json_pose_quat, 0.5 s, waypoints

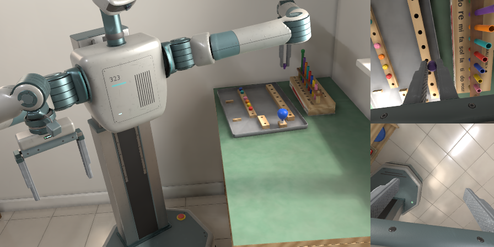R 413 -343 288, 0 0 -100, 0 -100 0, 128. L 52 806 200, 0 -2 -100, 51 86 -2, 18. Base. Camera 1252 -414 833, -78 42 -48, 52 84 -12
{"right": {"position": [0.413, -0.343, 0.288], "rotation": [0.000, 1.000, 0.000, -0.001], "gripper": 0.128}, "left": {"position": [0.052, 0.806, 0.200], "rotation": [0.000, -0.267, -0.964, 0.008], "gripper": 0.018}, "base": [0.000, 0.000, 0.000]}

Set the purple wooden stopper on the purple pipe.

{"left": {"position": [0.042, 0.943, 0.256], "rotation": [0.000, -0.279, -0.960, 0.002], "gripper": 0.000}}
